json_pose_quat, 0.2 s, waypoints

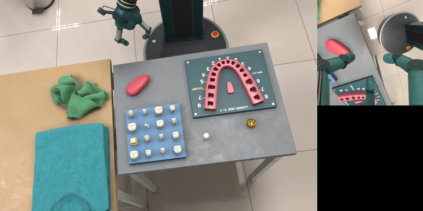R 366 -185 174, -2 2 -100, -67 74 3, 62, tips 0 -42 152, 33 19 151, -33 19 151. Base. Camera 1030 -12 1110, -37 -10 -92, 5 99 -12
{"arm": {"position": [0.366, -0.185, 0.174], "rotation": [0.008, 0.360, -0.933, -0.014], "gripper": 0.062, "thumb": [0.000, -0.042, 0.152], "index": [0.033, 0.019, 0.151], "middle": [-0.033, 0.019, 0.151]}, "base": [0.000, 0.000, 0.000]}

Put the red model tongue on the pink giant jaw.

{"arm": {"position": [0.366, -0.183, 0.174], "rotation": [0.007, 0.373, -0.928, -0.016], "gripper": 0.073, "thumb": [0.000, -0.045, 0.153], "index": [0.039, 0.022, 0.152], "middle": [-0.039, 0.022, 0.152]}}
